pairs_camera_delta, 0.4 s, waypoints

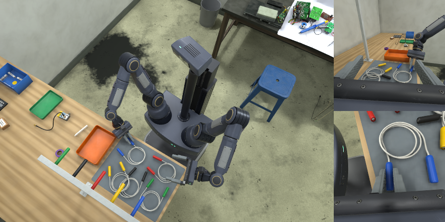R -225 186 1502, 44 77 46, -71 61 -35, 15. L 23 279 1206, -97 -22 15, 26 -79 55, 110. Base. Camera 1443, 4 -46 -89

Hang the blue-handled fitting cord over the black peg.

R: position x=-2 y=-3 z=-10 rotation rx=-0.3 ry=-0.1 rz=+0.2 grip=-15 | L: position x=+0 y=-1 z=+0 rotation rx=+0.0 ry=+0.0 rz=+0.0 | base forward=+0 left=+0 turn_left=+0.0
